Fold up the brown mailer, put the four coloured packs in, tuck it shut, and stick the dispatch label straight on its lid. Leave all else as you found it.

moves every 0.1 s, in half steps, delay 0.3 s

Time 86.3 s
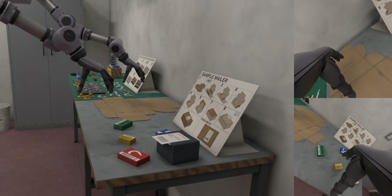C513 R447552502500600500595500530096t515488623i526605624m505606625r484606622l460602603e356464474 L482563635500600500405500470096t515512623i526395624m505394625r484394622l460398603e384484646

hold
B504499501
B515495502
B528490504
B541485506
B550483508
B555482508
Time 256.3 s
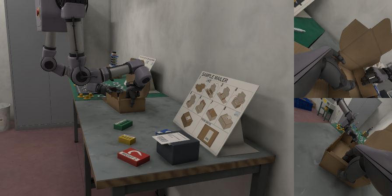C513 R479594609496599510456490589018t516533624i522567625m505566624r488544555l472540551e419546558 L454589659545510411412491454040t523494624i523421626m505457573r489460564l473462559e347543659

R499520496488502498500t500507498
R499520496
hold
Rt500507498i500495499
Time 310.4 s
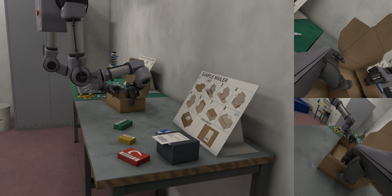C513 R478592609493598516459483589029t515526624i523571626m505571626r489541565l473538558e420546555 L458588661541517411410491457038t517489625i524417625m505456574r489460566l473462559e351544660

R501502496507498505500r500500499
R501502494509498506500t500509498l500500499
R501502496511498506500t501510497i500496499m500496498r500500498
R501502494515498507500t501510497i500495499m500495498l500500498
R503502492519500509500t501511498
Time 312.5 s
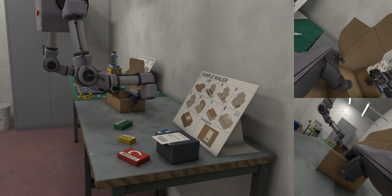C513 R479593607477585547463447576012t515539622i522566625m505566625r488541559l473539554e431544537 L458588661541517411410491457038t517489625i524416625m505456574r489460566l473462559e351544660

R495502505464500484500t503523490m500486494
R497504506466500484500t503525489i499486496l500501499
R498504502477500490500t504527488r500500499
R498504500t504528487i499488496
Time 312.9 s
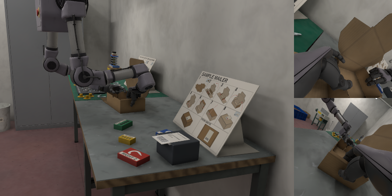C513 R479593608488596525458472586009t515537623i522562624m505562624r488542558l473539553e425546546 L458588661541517411410491457038t517489625i524416625m505456574r489460566l473462559e351544660

Rt504529485i499488495
hold
Rt505531485i499486495m500488495l500500499
Rt504528486i499488495r500501499
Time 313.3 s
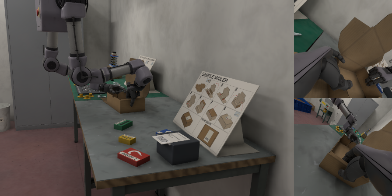C513 R479593608494599513457486589008t515537623i522560624m505560623r488542557l472540552e420546555 L458588661541517411410491457038t517490625i524416625m505456574r489460566l473462559e351544660

R498504500498500500500t503522490i499491497m500492497
Rt502517493i500494498m500494498
R498506500496500497500t502513495i500495499m500496499
R498508500494500497500t502511496i500497499m500497499
R498512500494500497500t501509497i500497500m500498500
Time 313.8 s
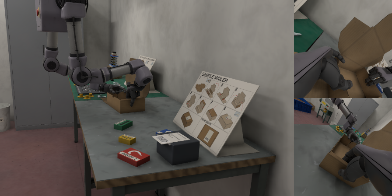C513 R479593608494599512457486589008t515538623i522560624m505560623r488543556l472540551e420546556 L458588661541517411410491457038t517490625i524416625m505456574r489460566l473462559e351544660

R498516500492500497500t501508498
R498518502492500497500t501506498
R496520501490500496500t500505499i500496499
R496520499490500498500t501506498i500498499
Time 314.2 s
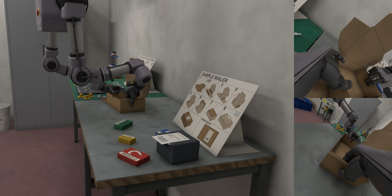C513 R479593608496599509457490590009t515538623i522562624m505562624r488543556l472540551e419546558 L458588661541517411410491457038t517490625i524416625m505456574r489460566l473462559e351544660

R496520499490500498500m500497499r500500501
Rt501506498
hold
hold
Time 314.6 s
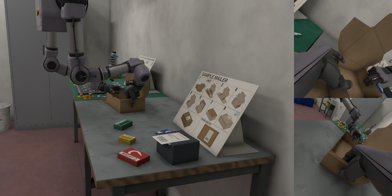C513 R479594608500600504456496590010t515536623i522562625m505562624r488543554l472540551e417545562 L458588661541517411410491457038t517490625i524416625m505456574r489460566l473462559e351544660

R497510495505500509500t500509497i500497499m500496499r500500503
R497504493512500512500t502520492i499491497m500491496r500499504l500500501
R499500494515500510500t504532484i499485495m500485493r500499503
R499500496511500510500t505533483i499484494m500484492r500499501
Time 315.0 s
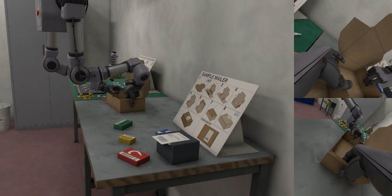C513 R479594608501600502456499590010t516536623i522562624m505562624r488543554l472540551e416545563 L458588661541517411410491457038t517490625i524416625m505456574r489460566l473462559e351544660

R499500496509500508500t505533482i499484494l500500499
R499502496507502505500t505534482r500500499
R499502496507502505500
Rt506534482
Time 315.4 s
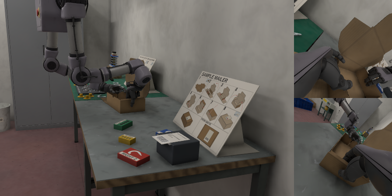C513 R479593608496599510456489589007t515537623i522560624m505560624r488543557l472540552e420546557 L458588661541517411410491457038t517490625i524416625m505456574r489460566l473462559e351544660

R499502496503502505500
hold
hold
R498504498500500502500t506531484i499487495m500487494l500501500
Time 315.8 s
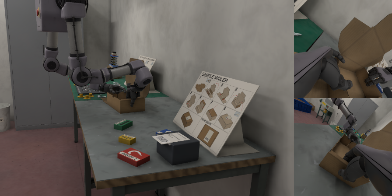C513 R479593608494599514456485589007t515537623i522559624m505559624r488544557l472540551e421546555 L458588661541517411410491457038t517490625i524416625m505456574r489460566l473462559e351544660

R498504498496500499500t505524489i499491497m500491496
R498506498494502499500t504519492i500494498m500494497
R498508498494502501500t503515495i500495499m500495498
R498514500494502501500t503513496i500496499m500496498
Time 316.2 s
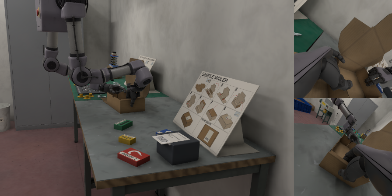C513 R479593608494599514456485589007t515537623i522559624m505559624r488544557l472540551e421546555 L458588661541517411410491457038t517490625i524416625m505456574r489460566l473462559e351544660

R496518499492500499500t502511497i500497499m500496499
R496520497490500498500t501510497m500497499
R496522497490502500500t501509497i500498499m500498499
R496524499490502500500t501508497
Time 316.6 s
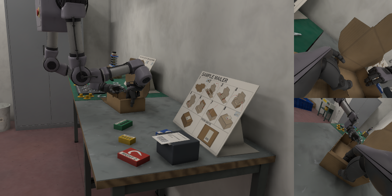C513 R479593608496599509456490589008t515537624i522560625m505560624r488544556l472541551e419546558 L458588661541517411410491457039t517490625i524416625m505456574r489460566l473462559e351544660

R496526499490500500500t501507498
Ri500499500m500498500
hold
R497522495497502506500t500507498
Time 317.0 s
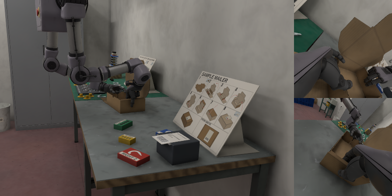C513 R479594608500600504456497590008t515537623i522560624m505560624r488543554l472541551e417545562 L458588661541517411410491457038t517490625i524416625m505456574r489460566l473462559e351544660

hold
R497522495499502508500t501510497i500497499m500497499r500500503l500499500
R497514495506500511500t502522491i499491497m500491496r500499504l500499501
R499504494512500512500t504533483i499485494m500486493
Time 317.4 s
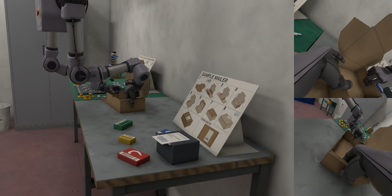C513 R479594608502600502456500590009t516536624i522561625m505560624r488543553l472541551e416545564 L458588661541517411410491457038t517490625i524416625m505456574r489460566l473462559e351544660

R499500494514500512500t505535482i499485494m500486493r500500503
R499498496512502512500t505535482i499485494m500485493r500500501l500500499
R499500496509502509500t505535481
R499500496507502507500m500486492
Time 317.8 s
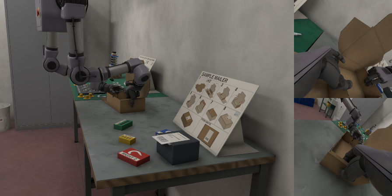C513 R479594608499600506456494590006t515538623i521558624m505559624r488543555l472540552e418546560 L458588661541517411410491457038t517490625i524416625m505456574r489460566l473462559e351544660

R499502496507500507500t506536480r500499499l500501500
R499502496507500507500
hold
hold
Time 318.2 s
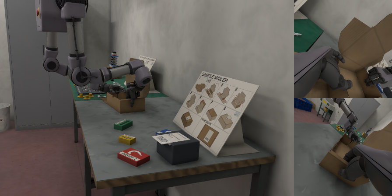C513 R479593608495599513456487589004t514538624i521557624m505557624r488544557l472540551e420546555 L458588661541517411410491457038t517490625i524416625m505456574r489460566l473462559e351544660

R498502498498502502500t506533483i499488495m500488493
R498502498496502501500t505526489i499492497m500491496
R498504498494502501500t504521492i500494498m500494497
R498506498494502501500t503517493i500496498m500495497
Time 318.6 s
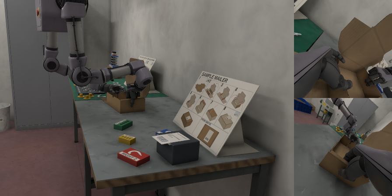C513 R479593608494599515456484588004t514538624i521557624m505557624r488545557l472541551e421546554 L458588661541517411410491457038t517490625i524416625m505456574r489460566l473462559e351544660

R498512500494502499500t503514495i500497499m500496498
R498516500492502499500t503513495m500497498
R498518500492502501500t502511496i500498499
R498520498492502501500t501510497m500498499
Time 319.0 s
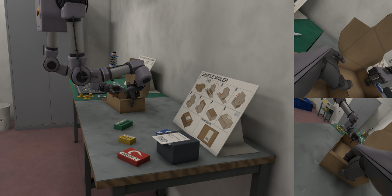C513 R479593608496599510456489589005t515538624i521558624m505558624r488544556l472541551e420546557 L458588661541517411410491457038t517490625i524416625m505456574r489460566l473462559e351544660

R498522498490502500500t501510497i500499500
R496524497490502500500t501509497
hold
R496522497t501508498m500499500
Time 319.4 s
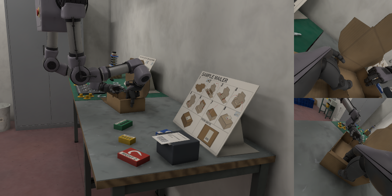C513 R479594608500600505456495590006t515537624i521558624m505558624r488543555l472541551e418545561 L458588661541517411410491457038t517489625i524416625m505456574r489460566l473462559e351544660

hold
hold
hold
Rt500504499i500499500m500499500r500500501
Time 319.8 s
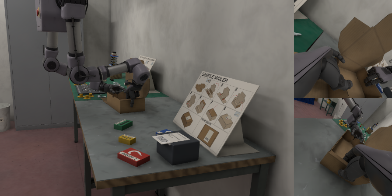C513 R479594608502600502456499590006t515537624i521559624m505558624r488543554l472541551e416545563 L458588661541517411410491457038t517490625i524416625m505456574r489460566l473462559e351544660

Rt500500499i500500501m500499500r500500501
Rt500499500i500501500m500501500r500500501
Rr500500501
Rt500501500i500501499m500502500
Rt500500499i500501500
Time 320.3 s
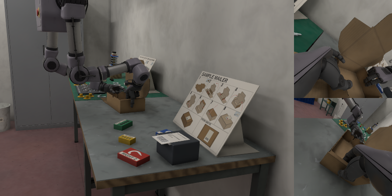C513 R479594608502600502456499590009t515535624i522559625m505559624r488543553l472541551e416545563 L458588661541517411410491457038t517490625i524416625m505456574r489460566l473462559e351544660

Rt500496500i500505500m500505500r500500502
R499518494497500506500t500492500i501508500m500508500r500499507l500498504
Rt500492500i501509500m500508500r500498513l500499504
Rt500496500i501507500m500506500r500499512l500499504
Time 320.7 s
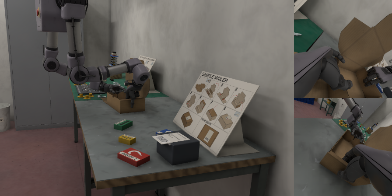C513 R479594609502600502456499590012t515534624i522561625m505561625r488543552l472541551e416545564 L458588661541517411410491457038t517490625i524416625m505456574r489460566l473462559e351544660

Rr500499516l500499504
Ri500499500m500501500r500500515l500499504
Ri500497500m500499500r500501515l500499503
Ri500496500m500497500r500502514
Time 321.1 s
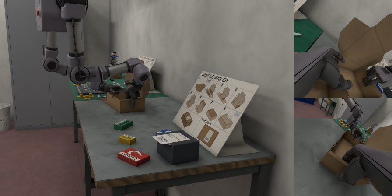C513 R480594608502600502456500590031t515526624i523572625m505572625r488541557l473539556e416545564 L458588661541517411410491457038t517490625i524416625m505456574r489460566l473462559e351544660

Ri500496500
Ri500496500m500497500r500503513
Rr500503513
Ri500497500m500498500r500504513
